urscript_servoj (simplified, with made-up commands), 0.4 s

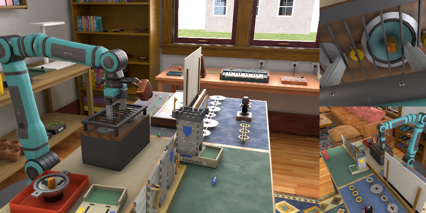R joints 21 -13 110 0 84 -2, 469 -163 172, 0 0 -100, 33 94 0, 98. Base. Camera 697 -1325 604, -4 95 -32, 100 5 0
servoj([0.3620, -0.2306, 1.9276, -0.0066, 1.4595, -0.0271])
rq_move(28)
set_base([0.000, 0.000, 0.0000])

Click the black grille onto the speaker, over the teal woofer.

servoj([0.3612, -0.2292, 1.9442, -0.0063, 1.4403, -0.0263])
rq_move(32)
set_base([0.000, 0.000, 0.0004])
